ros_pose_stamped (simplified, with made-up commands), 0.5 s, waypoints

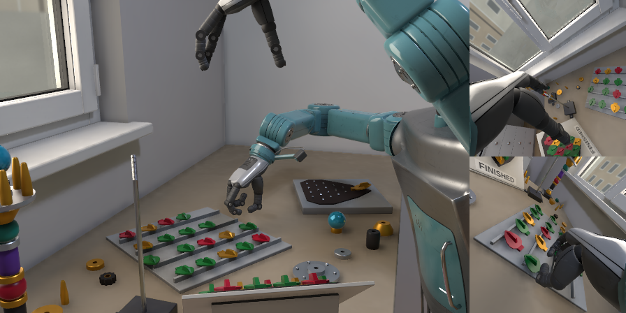R 538 -204 41, 5 8 -100, 84 54 9, 9, tips 18 30 106, 18 64 108, 7 43 74. L 561 87 416, 0 0 -100, -100 0 0, 96, tips 15 12 123, 21 -106 124, 4 -106 125. Base. Camera 618 846 464, -5 -96 -26, -100 6 -1
right_pose: {position: {x: 0.5383, y: -0.2040, z: 0.0414}, orientation: {x: 0.478, y: 0.877, z: 0.048, w: 0.002}}
right_gripper: {position: 0.0093}
right_thumb: {thumb_x: 0.0178, thumb_y: 0.0296, thumb_z: 0.1063}
right_index: {index_x: 0.0180, index_y: 0.0643, index_z: 0.1075}
right_middle: {middle_x: 0.0065, middle_y: 0.0435, middle_z: 0.0739}
left_pose: {position: {x: 0.5607, y: 0.0871, z: 0.4156}, orientation: {x: -0.707, y: 0.707, z: 0.000, w: 0.000}}
left_gripper: {position: 0.0960}
left_thumb: {thumb_x: 0.0152, thumb_y: 0.0120, thumb_z: 0.1231}
left_index: {index_x: 0.0212, index_y: -0.1057, index_z: 0.1242}
left_middle: {middle_x: 0.0041, middle_y: -0.1062, middle_z: 0.1253}
base: {forward: 0.0000, left: 0.0000, turn_left: 0.000}

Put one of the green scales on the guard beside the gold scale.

right_pose: {position: {x: 0.5358, y: -0.1988, z: 0.0315}, orientation: {x: 0.481, y: 0.875, z: 0.050, w: 0.005}}
right_gripper: {position: 0.0064}
right_thumb: {thumb_x: 0.0178, thumb_y: 0.0316, thumb_z: 0.1063}
right_index: {index_x: 0.0180, index_y: 0.0593, index_z: 0.1075}
right_middle: {middle_x: 0.0057, middle_y: 0.0431, middle_z: 0.0736}
base: {forward: 0.0000, left: 0.0001, turn_left: 0.000}
